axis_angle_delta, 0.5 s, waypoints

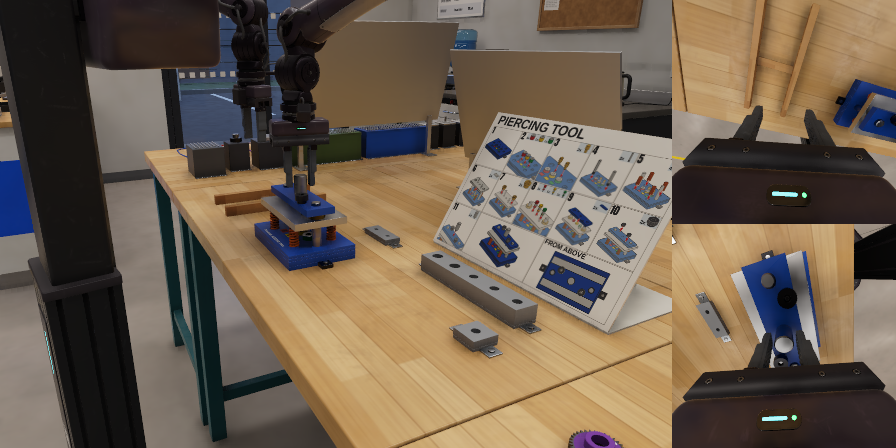R 318 -18 144, 0 0 -100, -94 35 0, 34. L 369 272 190, 1 0 -100, 1 -100 0, 60. Base. Camera -219 -888 403, 55 77 -33, 81 -58 -1

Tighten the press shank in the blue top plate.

right position: 0.3 -1.8 4.1; rotation: 0.00 0.00 1.00 5.6
left position: 0.0 0.0 0.0
base: 0.0 0.0 0.0
